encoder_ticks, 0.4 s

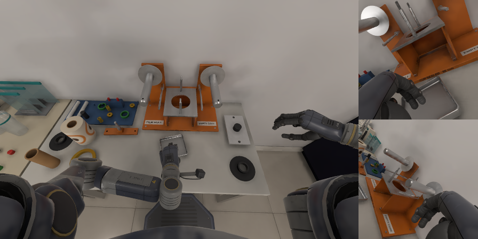R joints 98 39 -45 102 102 -102 -55, 348 -362 261, 31 35 -88, 59 66 47, 30, tips 14 25 124, 23 70 125, 6 69 126, -10 40 66, -22 39 60. L joints 33 34 -127 112 -29 -102 109, 339 16 60, 34 -10 -94, -92 -23 -31, 26, tips 15 -26 125, 24 -67 126, 6 -68 125, -10 -40 66, -21 -39 60. Torso joints 579. Base. Head 0 54. Camera 105 -1 671, 58 0 -81, 0 -100 0
3166,2494,1535,3211,3206,882,1425,30,14,25,124,23,70,125,6,69,126,-10,40,66,-22,39,60,2419,2435,599,3327,1720,890,3293,26,15,-26,125,24,-67,126,6,-68,125,-10,-40,66,-21,-39,60,579,0,0,2048,2048,2666

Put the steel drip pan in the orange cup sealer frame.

3166,2493,1535,3211,3206,882,1425,30,14,25,124,24,70,125,6,70,125,-10,40,66,-21,39,60,2423,2439,562,3271,1720,928,3351,11,15,-34,125,24,-58,126,6,-60,126,-10,-40,66,-21,-39,60,580,0,0,2048,2048,2666
